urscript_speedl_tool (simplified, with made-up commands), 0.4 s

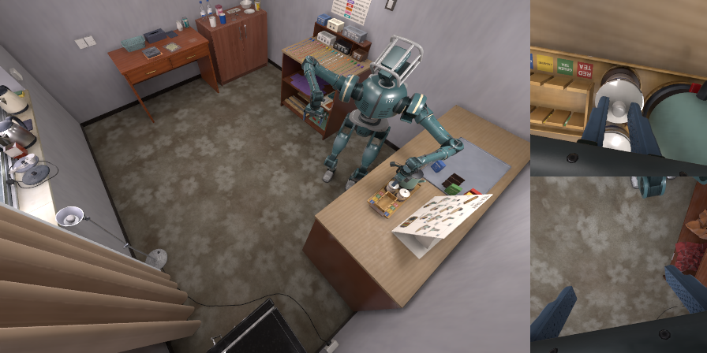R 305 1093 1175, 0 100 0, 86 0 -52, 110. L 794 1204 715, -1 100 0, 82 1 58, 25. Base. Camera 1298, -2 84 54, 100 3 0

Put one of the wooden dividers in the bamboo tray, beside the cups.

right: speedl(in_tool([0.000, 0.000, 0.000, 0.00, 0.00, 0.00]), a=5)
right: rq_move(0)
left: speedl(in_tool([-0.003, 0.009, -0.112, 0.00, 0.00, 0.00]), a=5)
left: rq_move(212)
set_base([0.000, 0.000, 0.000])
